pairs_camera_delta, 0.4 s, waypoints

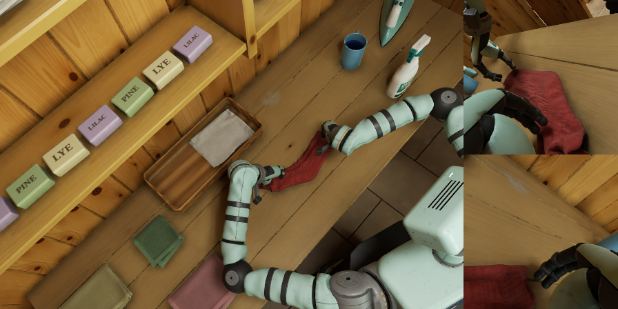R 337 -58 1272, 12 39 91, -13 -90 41, 45, tips 13 11 104, 18 68 106, 3 68 105. L 142 89 1234, 12 39 91, -85 52 -11, 44, tips 13 -11 104, 18 -68 106, 3 -68 105. Base. Camera 2059, -12 -39 -91

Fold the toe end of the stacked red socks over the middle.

R: position x=+28 y=-42 z=-30 rotation rx=-1.4 ry=-4.6 rz=-10.8 grip=+7 thumb thumb_x=+0 thumb_y=-4 thumb_z=+0 index index_x=+0 index_y=+3 index_z=+0 middle middle_x=+0 middle_y=+3 middle_z=+0 | L: position x=-28 y=+1 z=-23 rotation rx=+0.4 ry=+1.3 rz=+2.9 grip=+8 thumb thumb_x=+0 thumb_y=+4 thumb_z=+0 index index_x=+0 index_y=-4 index_z=+0 middle middle_x=+0 middle_y=-3 middle_z=+0 | base forward=+0 left=+0 turn_left=+0.0
